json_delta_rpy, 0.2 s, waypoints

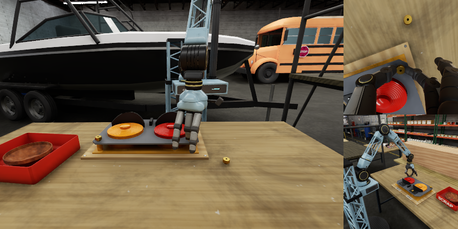R 681 -122 64, 1 0 -100, 86 -51 1, 17, tips 0 -22 175, 30 95 176, 0 19 177, -30 94 176. Base. Camera 1264 -262 341, -95 10 -31, 11 99 -1

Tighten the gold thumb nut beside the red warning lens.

{"arm": {"position": {"x": 0.1, "y": 0.1, "z": 0.0}, "rotation": {"roll": 0.0, "pitch": 0.0, "yaw": 0.8}, "grip": 0.03, "thumb": {"thumb_x": 0.0, "thumb_y": 0.5, "thumb_z": -0.5}, "index": {"index_x": 0.0, "index_y": -0.4, "index_z": 0.2}, "middle": {"middle_x": 0.0, "middle_y": -1.0, "middle_z": -0.5}, "ring": {"ring_x": 0.0, "ring_y": -0.1, "ring_z": 0.1}}}
